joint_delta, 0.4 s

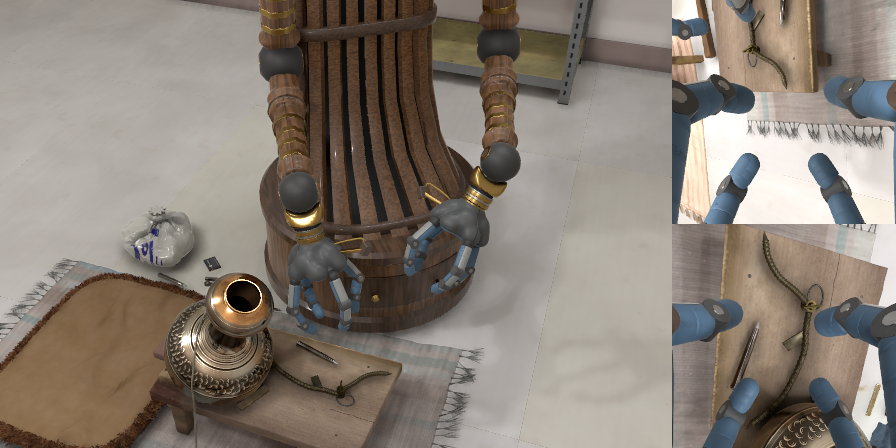R joints 12 -19 -3 103 10 -65 60, 481 -249 311, 35 11 -93, 32 -95 0, 86, tips 0 -58 179, 47 0 179, 0 47 179, -47 0 179. L joints -47 -14 23 100 37 -61 13, 477 -29 364, 21 -59 -78, -97 -3 -24, 84, tips 0 57 179, 46 0 179, 0 -46 179, -46 0 179. Torso joints 116. Camera 1605 -548 1474, -76 21 -62, 28 96 -1

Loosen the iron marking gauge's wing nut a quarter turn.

R481664470346429361550461t500521500i479500500m500479500r521500500 L500509431434415678564461t500478500i479500500m500521500r521500500
